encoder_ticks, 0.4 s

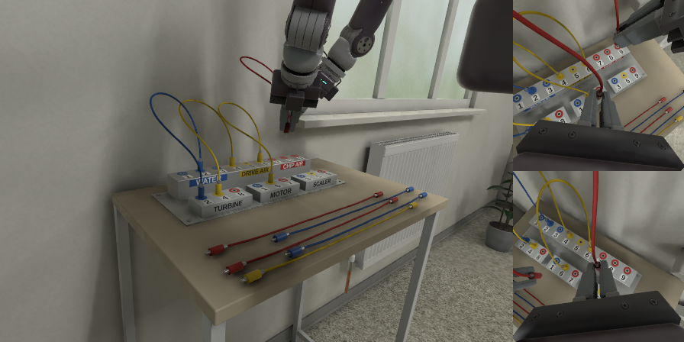R joints -2 51 12 94 110 19 34, 588 -101 190, 47 32 -82, 66 -75 8, 11. L joints -17 30 46 86 144 20 13, 509 4 181, 47 -36 -81, -65 -76 -4, 11. Torso joints 894. Base. Camera 10 507 284, 73 -62 -30, -63 -78 6
2022,2628,2179,3114,3297,2262,2432,11,1854,2388,2574,3028,3690,2278,2200,11,894,0,0,2048

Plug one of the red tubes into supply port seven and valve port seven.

2062,2839,2166,2909,3273,2411,2426,0,1849,2579,2621,2845,3763,2424,2144,0,894,0,0,2048
